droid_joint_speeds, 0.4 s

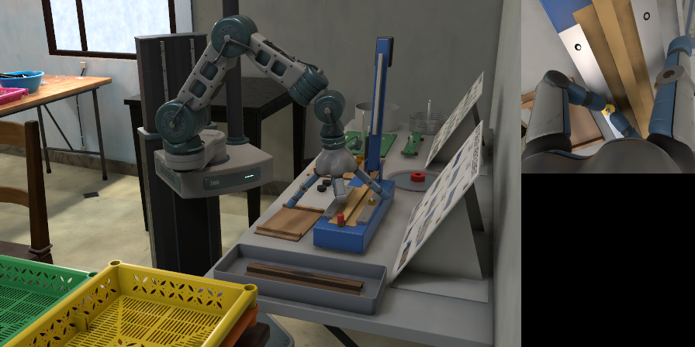R joints 38 -85 28 104 -2 41 76, 472 208 52, 5 10 -99, 88 -47 0, 15, tips 0 -17 126, 118 0 143, 0 17 126, -126 0 136. Torso joints 532. Base. Camera 1571 -578 613, -84 43 -33, 46 89 -2

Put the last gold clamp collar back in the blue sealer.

[0.00, 0.00, 0.00, 0.00, 0.00, 0.00, 0.00, 0.85, 0.000, -0.018, 0.003, -0.001, 0.000, -0.001, 0.000, 0.019, 0.006, 0.000, 0.000, 0.000, 0.000, 0.000, 0.000, 0.000]
